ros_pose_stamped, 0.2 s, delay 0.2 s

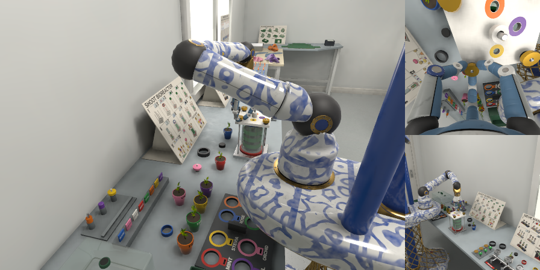R 331 -252 196, 0 0 -100, -81 58 0, 21, tips 0 -20 146, 16 8 146, -16 9 146. Base. Camera 60 607 602, 40 -78 -48, -89 -45 -2
pose: {position: {x: 0.3311, y: -0.2516, z: 0.1957}, orientation: {x: -0.458, y: 0.889, z: 0.000, w: 0.001}}
gripper: {position: 0.0214}
thumb: {thumb_x: 0.0000, thumb_y: -0.0196, thumb_z: 0.1459}
index: {index_x: 0.0164, index_y: 0.0077, index_z: 0.1459}
middle: {middle_x: -0.0160, middle_y: 0.0089, middle_z: 0.1462}
base: {forward: 0.0000, left: 0.0000, turn_left: 0.000}

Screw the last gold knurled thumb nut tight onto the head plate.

pose: {position: {x: 0.3313, y: -0.2509, z: 0.1969}, orientation: {x: -0.459, y: 0.889, z: 0.000, w: 0.001}}
gripper: {position: 0.0285}
thumb: {thumb_x: 0.0000, thumb_y: -0.0229, thumb_z: 0.1464}
index: {index_x: 0.0199, index_y: 0.0094, index_z: 0.1468}
middle: {middle_x: -0.0186, middle_y: 0.0101, middle_z: 0.1463}
base: {forward: -0.0001, left: -0.0001, turn_left: 0.000}
